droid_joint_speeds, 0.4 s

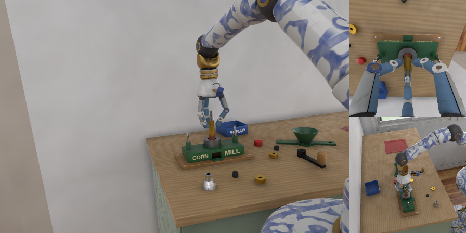R joints -6 43 5 68 -4 70 -50, 623 91 129, 0 0 -100, 48 88 0, 30, tips 0 -23 146, 20 11 147, -20 11 147. Torso joints 578. Base. Camera -213 364 369, 96 -17 -23, -19 -98 -8

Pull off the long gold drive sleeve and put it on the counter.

[0.00, 0.03, 0.00, 0.02, 0.00, -0.05, 0.00, 0.79, 0.000, 0.000, 0.000, 0.000, 0.000, 0.000, 0.000, 0.000, 0.000, 0.000, 0.000, 0.000, 0.000]
